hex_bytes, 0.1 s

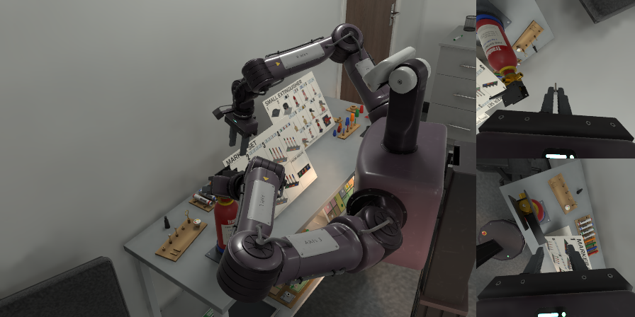R -49 712 1171, -18 98 7, -57 -16 80, 48. L -128 703 937, -66 46 59, -74 -54 -40, 8. Base. Camera 1084, -4 54 84, 100 7 0

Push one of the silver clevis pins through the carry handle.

71887189275A8A39B291478076C80A72E73C7B3FF9800800800
